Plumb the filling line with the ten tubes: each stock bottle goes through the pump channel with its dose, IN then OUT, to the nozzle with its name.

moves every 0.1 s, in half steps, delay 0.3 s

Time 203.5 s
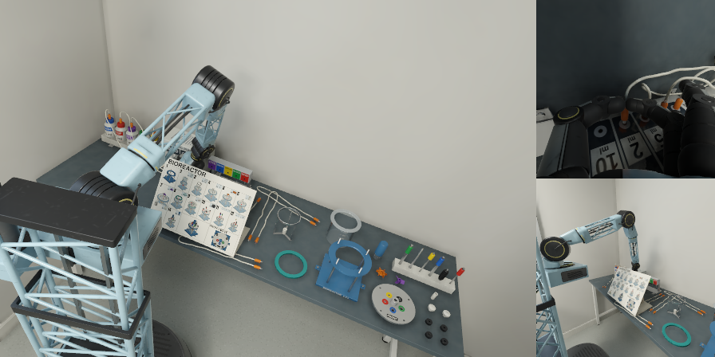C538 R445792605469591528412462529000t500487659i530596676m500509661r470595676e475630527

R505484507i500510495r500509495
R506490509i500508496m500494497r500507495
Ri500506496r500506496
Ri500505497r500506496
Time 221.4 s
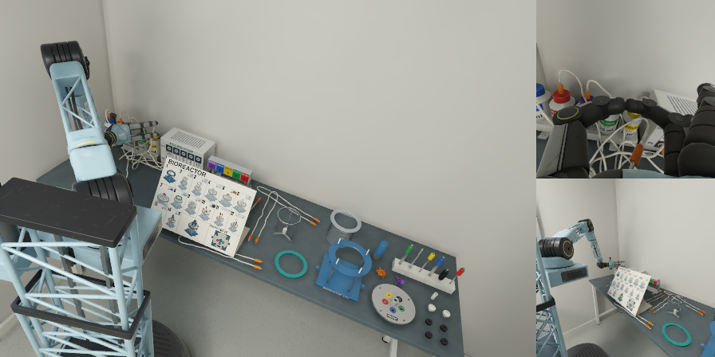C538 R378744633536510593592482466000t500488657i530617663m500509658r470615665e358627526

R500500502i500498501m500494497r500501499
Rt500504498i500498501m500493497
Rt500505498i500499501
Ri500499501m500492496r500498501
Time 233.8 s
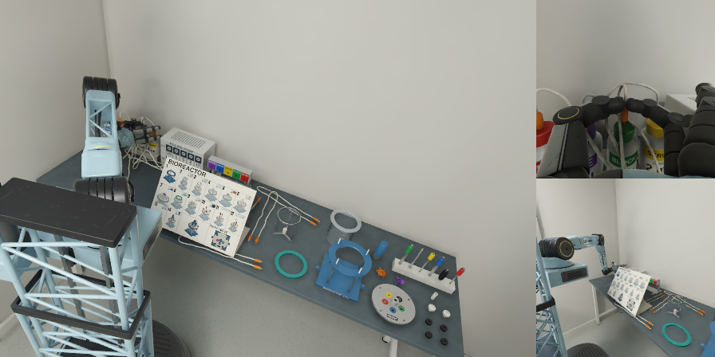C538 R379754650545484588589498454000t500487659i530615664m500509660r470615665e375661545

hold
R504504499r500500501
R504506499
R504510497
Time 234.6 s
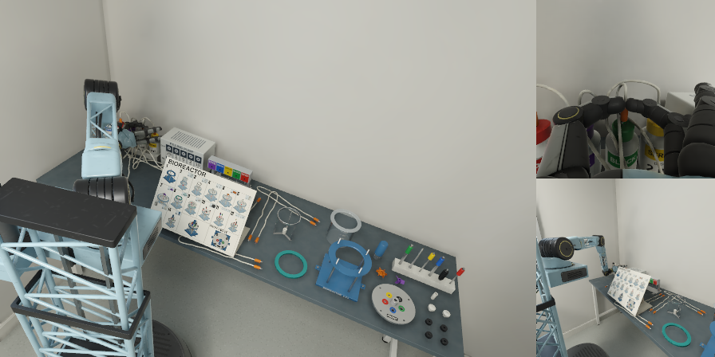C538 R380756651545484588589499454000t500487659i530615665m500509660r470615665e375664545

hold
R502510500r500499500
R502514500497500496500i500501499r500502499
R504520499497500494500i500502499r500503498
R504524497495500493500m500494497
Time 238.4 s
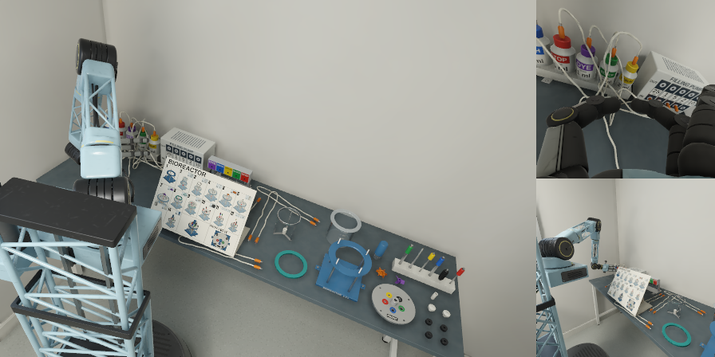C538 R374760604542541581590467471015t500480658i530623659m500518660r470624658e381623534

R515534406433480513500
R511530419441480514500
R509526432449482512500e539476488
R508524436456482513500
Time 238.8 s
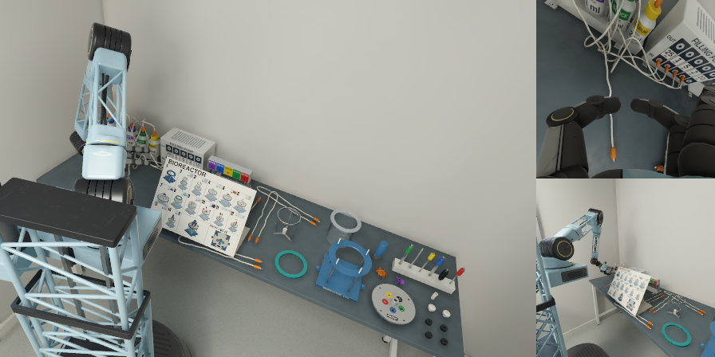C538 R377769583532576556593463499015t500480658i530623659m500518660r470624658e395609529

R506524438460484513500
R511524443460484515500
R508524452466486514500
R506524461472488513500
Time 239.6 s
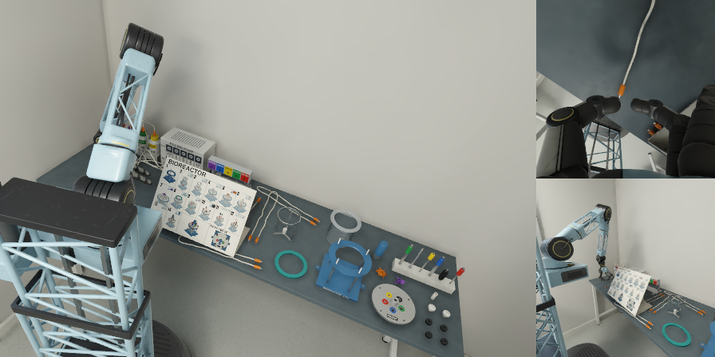C538 R380780557510599508592488536015t500480658i530623659m500518660r470624658e419608531

R500500502
hold
hold
R500500500
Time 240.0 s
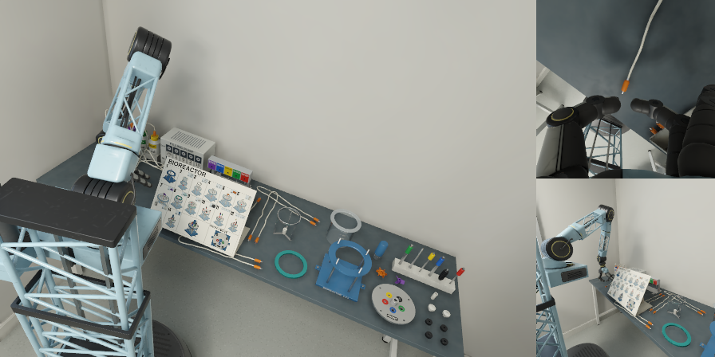C538 R380782554507600503592493539015t500480658i530623659m500518660r470624658e423610532

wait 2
R501514508500510500500
R504530513500522500500
R505542517500530500500
R505546519500534500500
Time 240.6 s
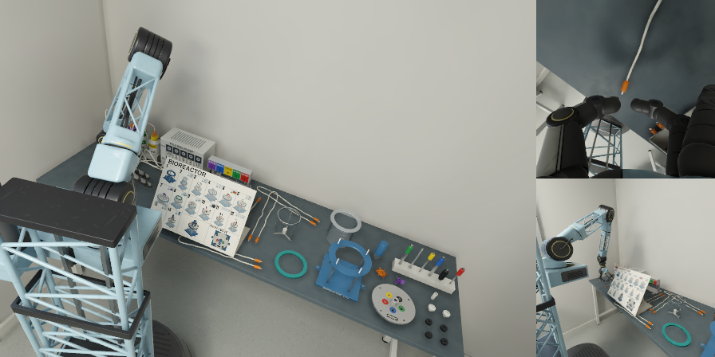C538 R380782555507600503592493539015t500480658i530623659m500518660r470624658e423610532

R503548516500528500500
R504548512502520498500
R501542506
R500532502502502500500t500502500i500502498m500499500
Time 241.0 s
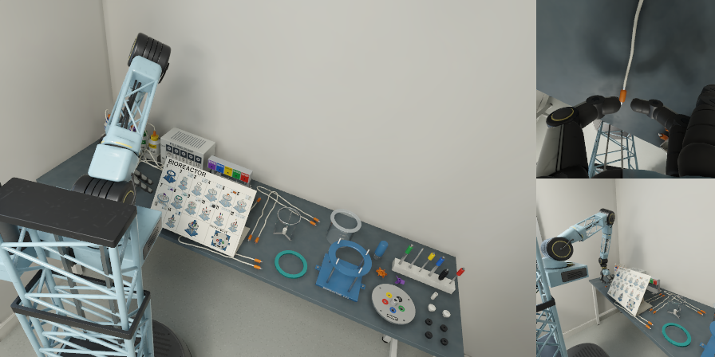C538 R381790558507600501598493519015t500480658i530623659m500518660r470624658e422617536

R500520498t500505500m500495500e485514507
R502510500e488506504
R502506500m500495500e494504503
R502506500t500503501m500495500e496504501
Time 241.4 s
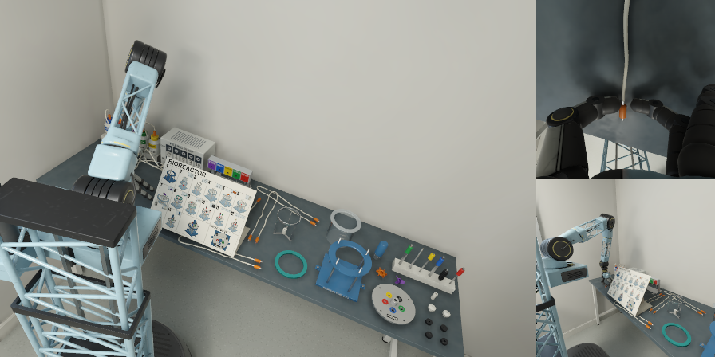C538 R381799560508600501599492511014t500480658i530623659m500518660r470624658e418624540

R504506499m500495500e496504501
R504506499m500495500e496504503
Rt500499501i500502498m500497499r500501499e496504503
Rt500502499i500499500m500493496r500498502
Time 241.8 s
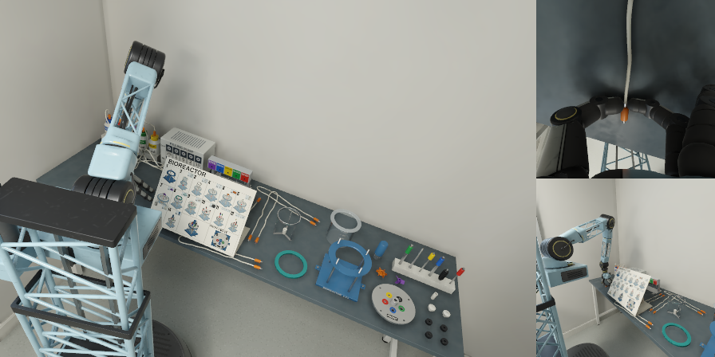C538 R381800560507600501599493511004t500486656i530622659m500512660r470624658e416624541

Rt500505498i500495504m500489494r500494505
Rt500506498i500493506m500489494r500491507
R502506500i500494505r500491507
Ri500495503r500492506
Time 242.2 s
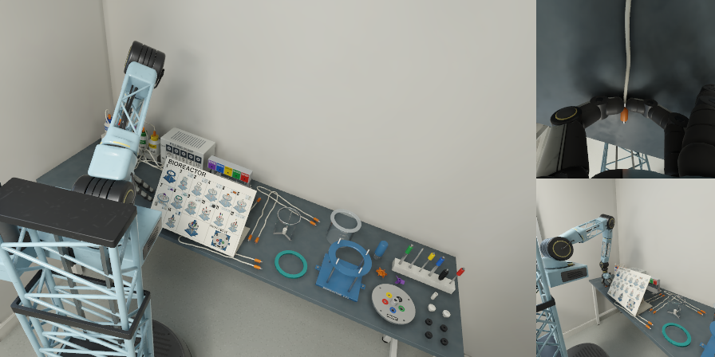C538 R381800560507600501599493511001t500486656i530621660m500510660r470623659e416624541

R502502500t500507497m500486492r500492505
R502490500t500514493i500499501m500477484
R500474500t500520487m500469475r500495503
R498454500t500519488i500501499m500470477r500493504
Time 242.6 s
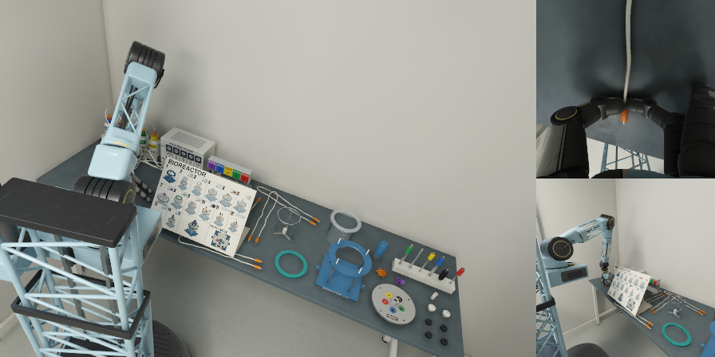C538 R381800560507600501599493510000t500486656i530612667m500509659r470613666e416624541

R500444500t500518489m500473480r500493504
R500462500t500515491m500476484r500493504
Rt500514492m500479486r500495502
Rt500512493i500505496m500481488r500498501
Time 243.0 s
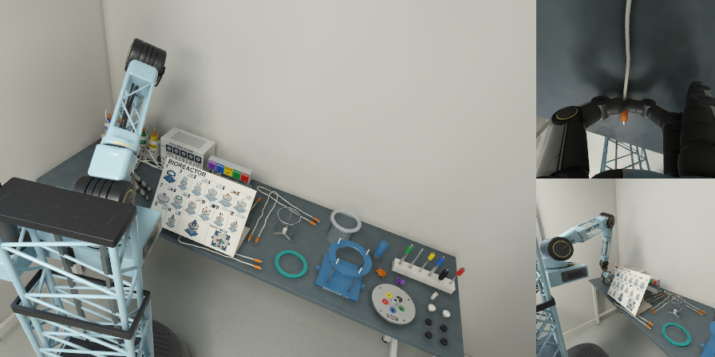C538 R381795560508600501599492511000t500487657i530609670m500508659r470606671e418620539

R500500500t500510495m500485491r500498500
Rt500508496m500488493r500500499
Rt500505497i500507495m500491495r500503499
Rt500504498i500510493m500495497r500508496
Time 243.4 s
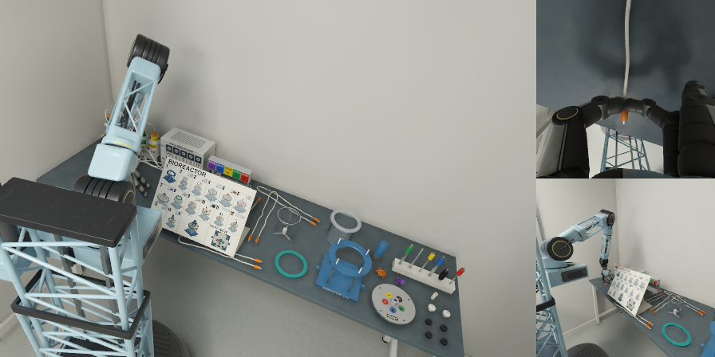C538 R381790560508600501599492511000t500487658i530604673m500508660r470599674e421617537

R502496500500504498500i500512492m500494497r500510495
R509484505499514494500m500493496r500508495
R516472510498526488500t500505497i500508494m500492496e490482489
R524466512497536484500m500491495e484482488
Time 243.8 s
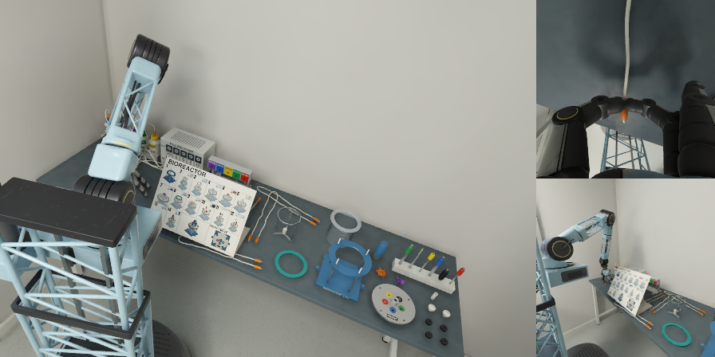C538 R381790560507600501599492511000t500486658i530606672m500508660r470602673e421617537

R531468515498544478500t500506496e478484491
R537478518500554474500t500507496m500490494r500501499
R540486520503560471500m500489494r500501499
R542494522507560468500r500502499
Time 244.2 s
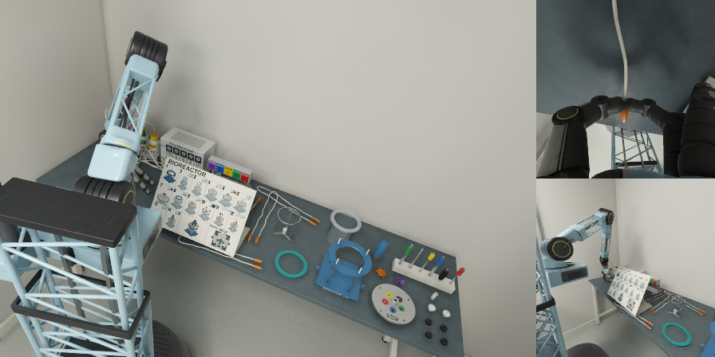C538 R384786561513599499599487497000t500486659i530614666m500508660r470609668e419614535

R542498522509560470500t500508495i500504497m500488493
R542500522513560469500m500487492
R546500521518560471500t500507496m500489494
R544498521522558472500t500505497i500502498m500493496r500501499e452512502
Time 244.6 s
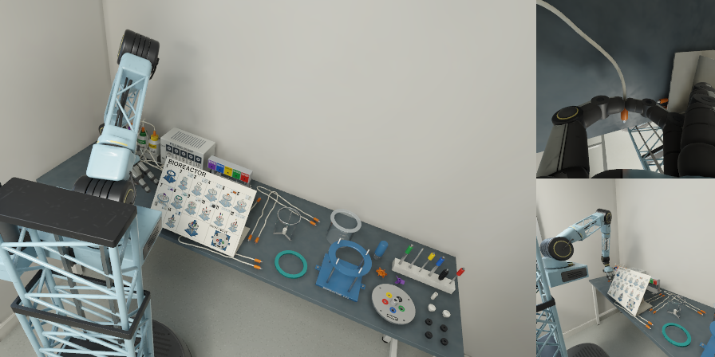C538 R394781565532594491582468453000t500487658i530614666m500508660r470611667e412614535

R546498521526556475500t500504498i500502498m500494497r500503498e455508499
R546500521529556479500i500503498r500504497e465506500
R548500523532558483500e475504498
R548500523534556486500
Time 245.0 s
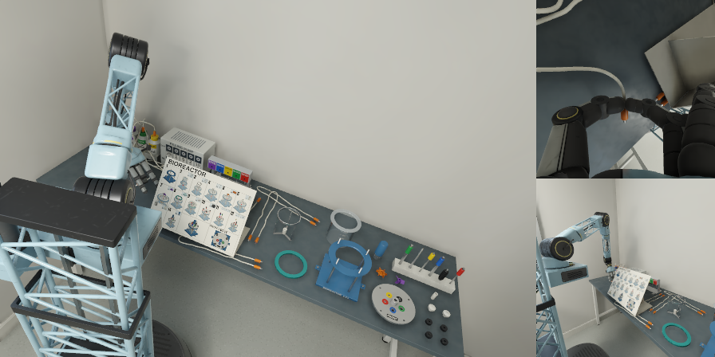C538 R403781570545588484545463419000t500486658i530617664m500508660r470612667e403618536

R548496521537556490500i500503498r500502499
R548490519538556496500
R550486518539554502500
R550486518539554506500
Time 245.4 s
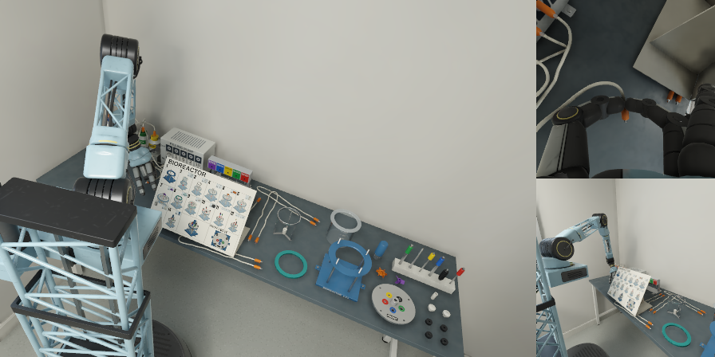C538 R412780574549586484508477403000t500486659i530618663m500508661r470616664e398619536

R548486519538554510500r500501499
R545488517537554514500e548468486
R547490517538554520500e565468485
R549494516536554524500
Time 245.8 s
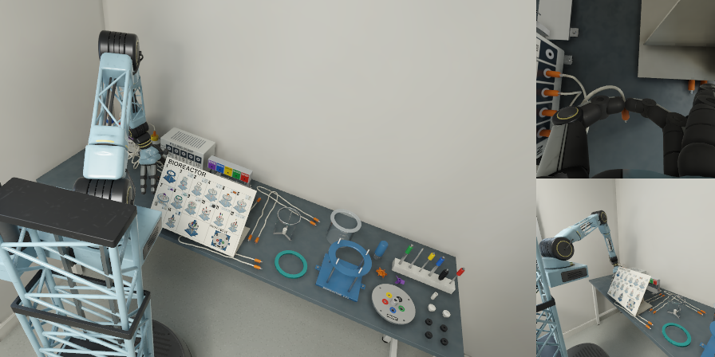C538 R424778579543590490462508408000t500486659i530619662m500508661r470618663e400614533

R547496515533552527500
R545502515529552532500
R543508515528550534500
R540514512524544533500
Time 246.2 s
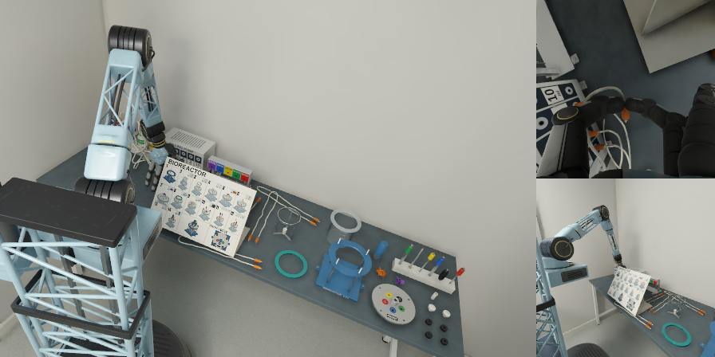C538 R433777583529596501427523435000t500486659i530618663m500508661r470619662e411607530

R532514509519536531500
R528514508517532530500
R528512508513530528500
R523510506510526527500
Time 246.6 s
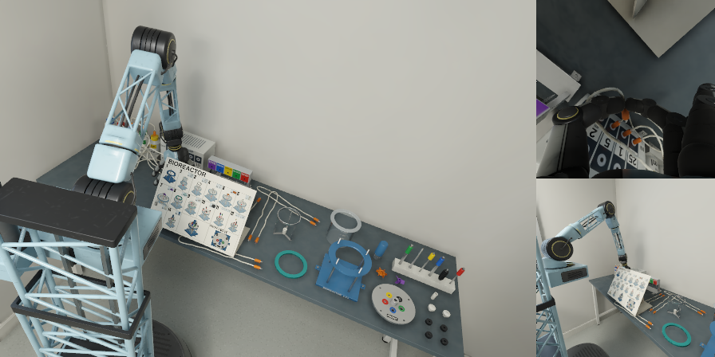C538 R441778586512599512407516467000t500487659i530618663m500509661r470619662e430605528

R523508506510524527500
R517506503509518521500
R509502503
Rr500499501
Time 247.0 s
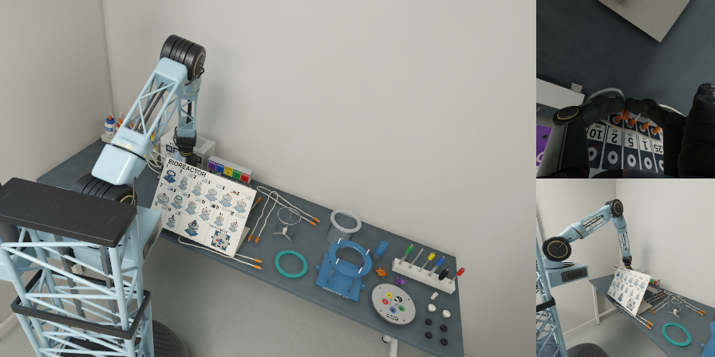C538 R446781588495597523400497493000t500487659i530618663m500509661r470619662e454609525

hold
R502500498500500502500
R504502499501504504500
R509506503502510512500r500501499
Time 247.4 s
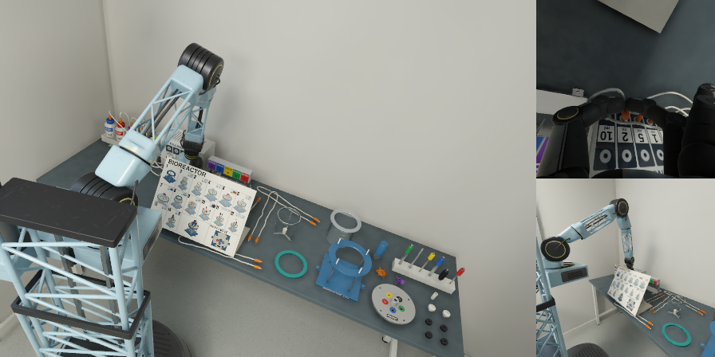C538 R449781589489596527401488501000t500487659i530618663m500509661r470619662e465611521

R517508507504518522500
R523508506506522525500r500500499
R522512511506522525500r500499501
R514530522506520525500
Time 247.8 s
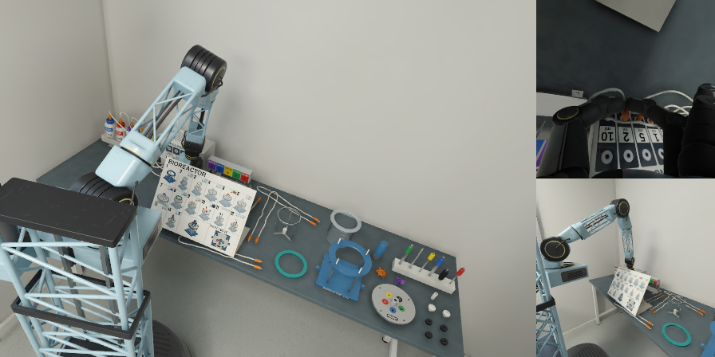C538 R449782589486595528401484504000t500487659i530618663m500509661r470618663e470613520

R511548533504516522500
R505548534502510514500
R497536529r500502499e525554506
R494518515
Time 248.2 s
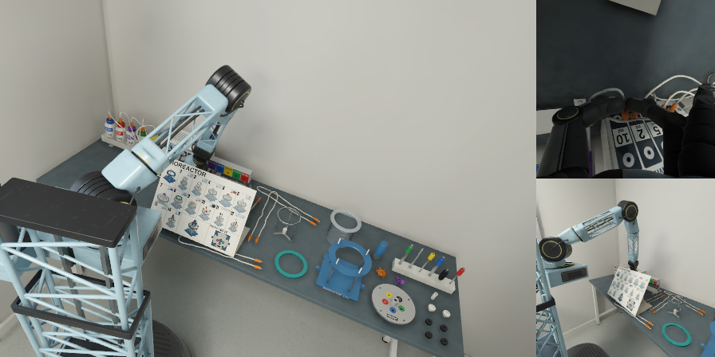C538 R453785592475590534407467519000t500487659i530618663m500509661r470618662e491625512

R501506504502500500500r500503498
hold
Rr500501499
Ri500501499
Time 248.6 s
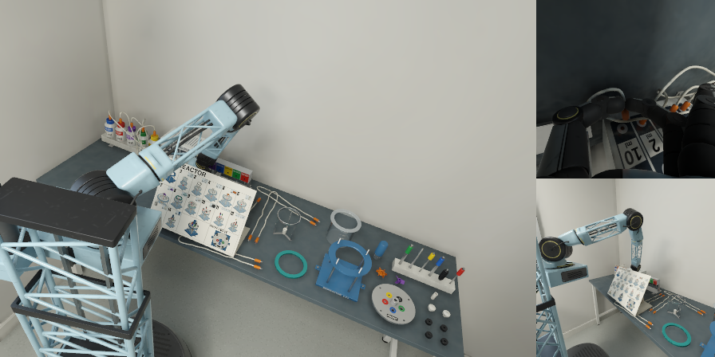C538 R453793598471589536410461522000t500487659i530618663m500509661r470619662e498637513

Rr500498502
Rr500497502
hold
hold
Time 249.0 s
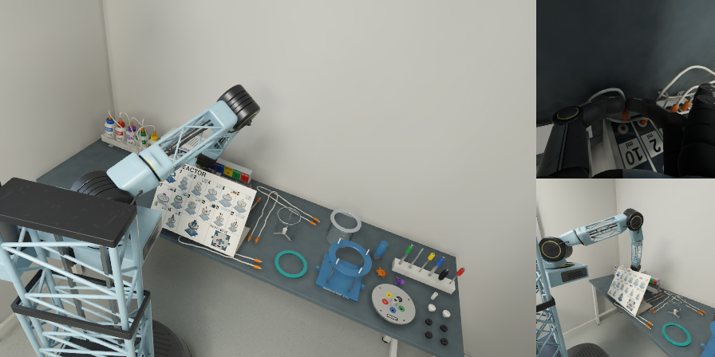C538 R453793598471588537410461522000t500487659i530618663m500509661r470620661e498637513

R504494501496502501500r500498501
R507488503492504501500i500502498r500498502
R507486507490506504500r500497502
R507490507488506504500i500502499r500497502e504502497
R505496507e508508497
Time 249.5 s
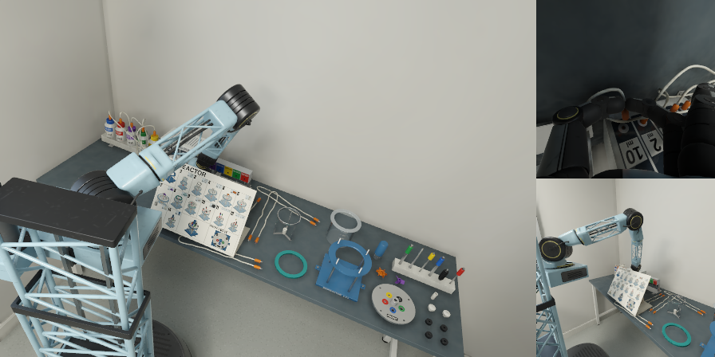C538 R453793598471589536411461523000t500487659i530616664m500509661r470616664e498636513

R501502508i500502498r500497502e506510499
R502506510r500497502e504512501
R502504512i500496503r500497502e504512501
R502504510i500494504r500497502e506512501
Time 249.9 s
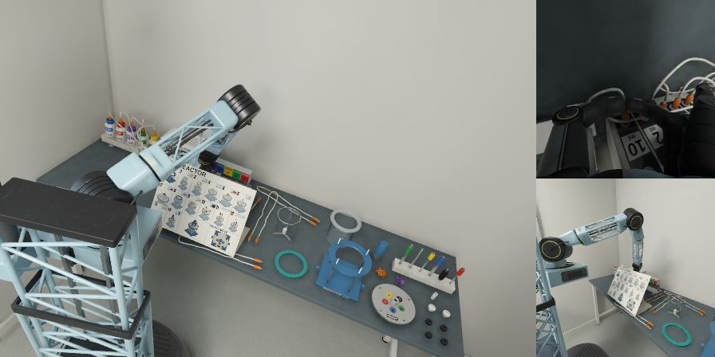C538 R455791599470590531412462528000t500487659i530617664m500509661r470613666e499636512

R502502510e506510499
R501494508506498497500e505502495
R501484506510496496500i500498501r500501500
R501478506512496496500i500499500r500502499
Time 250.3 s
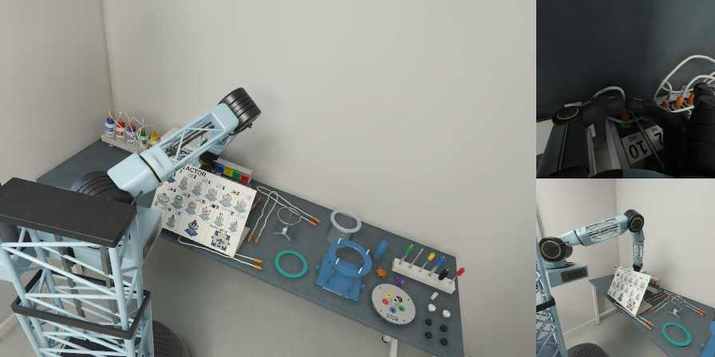C538 R455792601470590531412462529000t500487659i530614666m500509661r470610668e499639513

R501478508512496496500i500501499
R504484510t500506496m500493496r500501499
R504490512504498499500i500501500m500492496
Rt500508495i500499501m500492496r500499500
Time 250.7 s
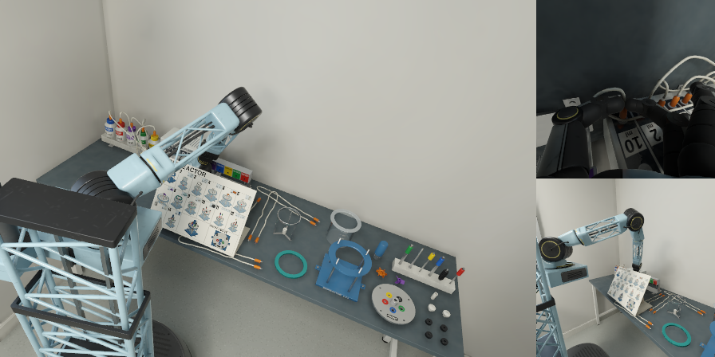C538 R454790601472589535411462524000t500485660i530609668m500508661r470610668e500638511

R504494510i500498502m500491495r500498501
Rt500509494i500497502m500490495r500497502
Ri500496502m500489494r500497502
R504496510i500498501
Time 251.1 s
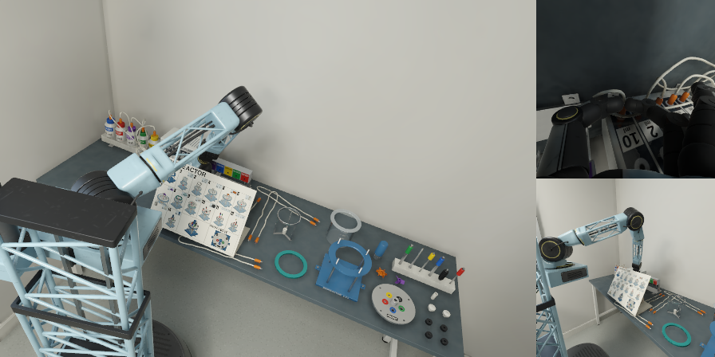C538 R455789602472589536410462522000t500485660i530611668m500508660r470611668e500637511

R507496515t500510493i500501499m500488493r500501500
R509496521t500511493i500503498m500487493r500502498
R512496526i500503498r500503498
R510496527t500512492i500503498m500486492
R512492526i500502499m500485491
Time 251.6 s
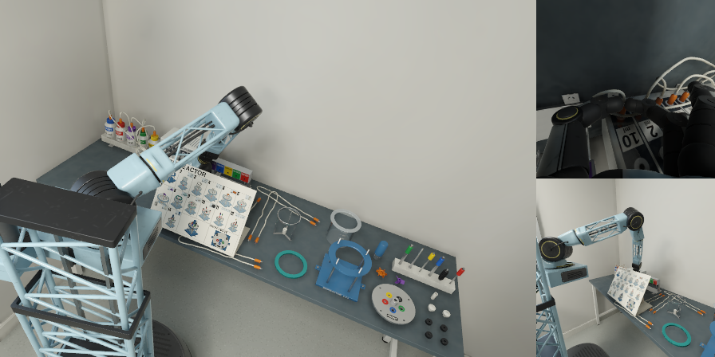C538 R455789602471589536410462522000t500485660i530607670m500508660r470608670e500637511

R512488526
R514484524t500513491m500483490
R516478524i500499501r500499501
R516482524t500514491i500498501m500482489
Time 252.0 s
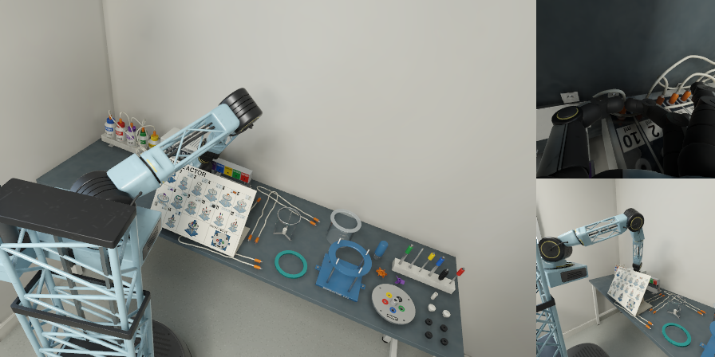C538 R455789603471589535410462522000t500485660i530610668m500508660r470611668e501638511

R514488526t500514490m500481488r500498501
R512490526
Rt500515489i500499501m500479486r500498501
hold
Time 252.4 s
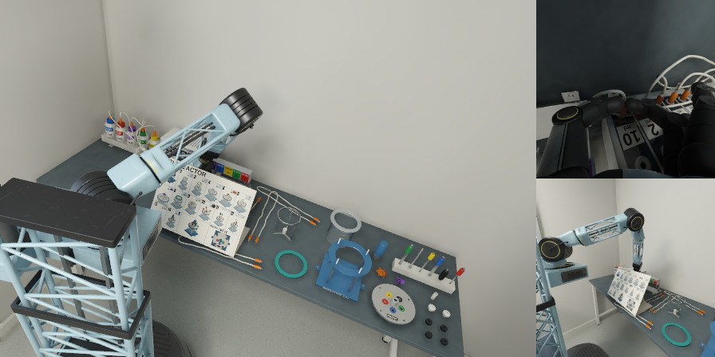C538 R455789603471589535410462522000t500485661i530610668m500509661r470610668e501638510

Rt500516488i500498501m500478485r500499501
R512490524i500498501r500499501
R506494513502500500500t500511491i500503498m500485490r500503498
R502498500500500500500t500502495i500512492m500498496r500511492
R499498496t500496497i500515489m500508499r500515488
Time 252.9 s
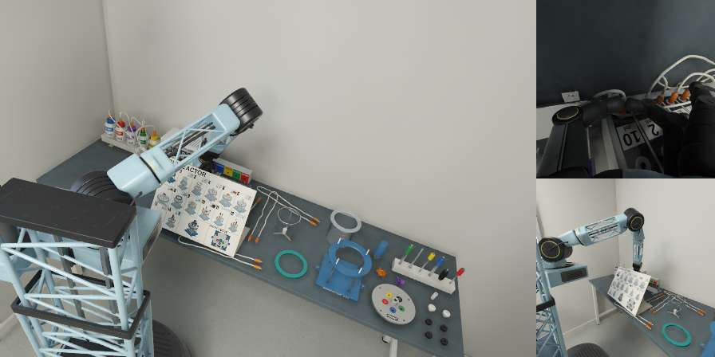C538 R455789603471589535410462522000t500485661i530608669m500509661r470608669e501638511

R499496494t500495498i500513489m500510500r500514490
Rt500495498i500508493m500511501
Rt500495499m500505501r500504497
Rm500501500
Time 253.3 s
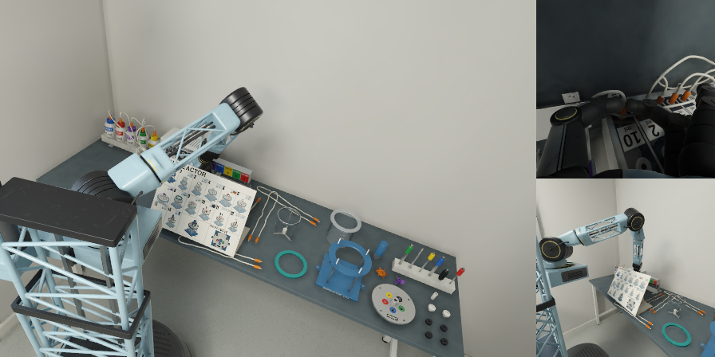C538 R455789602471589535410462523002t500484659i530617664m500509659r470616664e501637511

hold
Rm500499500
R502498498
R506484489t500498501
R509464480
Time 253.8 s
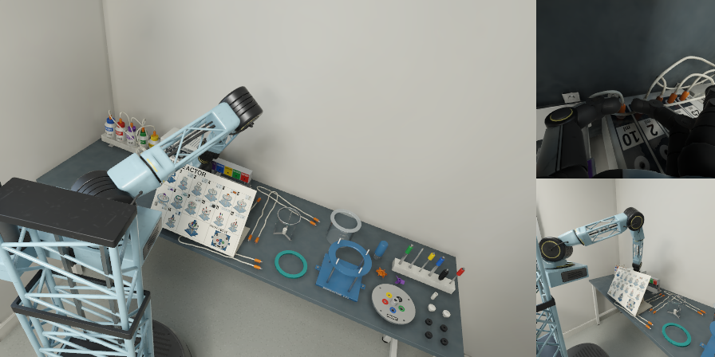C538 R455788602471589535410462522015t500480657i530625656m500518660r470625657e501637510

R512444472t500498502
R510428472t500500501
R505412479498502500500t500502500
R502398488494506499500t500502500e494428452
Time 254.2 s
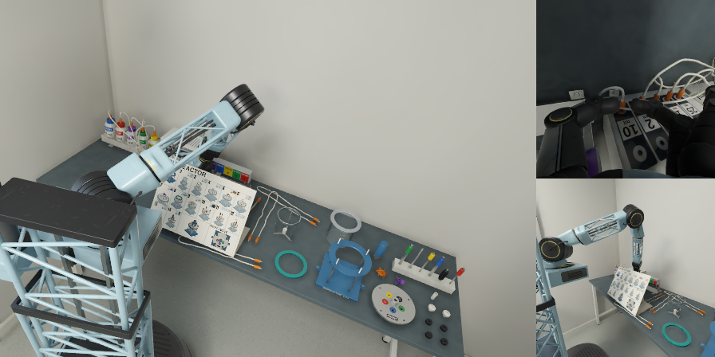C538 R456785600472589535410462522016t500479657i530625656m500518660r470625657e501633508

R499396484489516496500e473416460
R498400478485526492500e456408467
R496410476484528490500e441410475
R498422478487526492500e434416480
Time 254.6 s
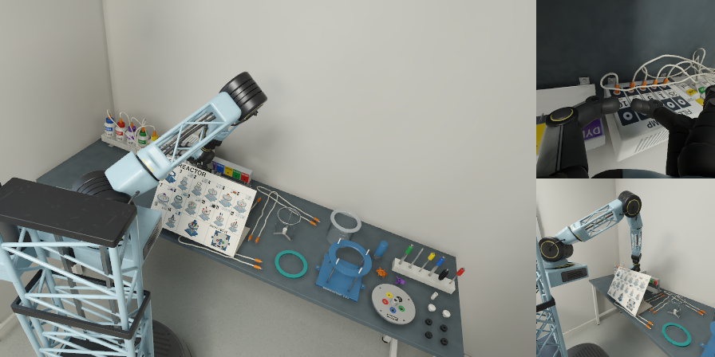C538 R457764595474590534411464527015t500480658i530625656m500518660r470625657e501619498

R499438482489522494500e441432483
R500450488491516493500
R499472492493510497500
hold
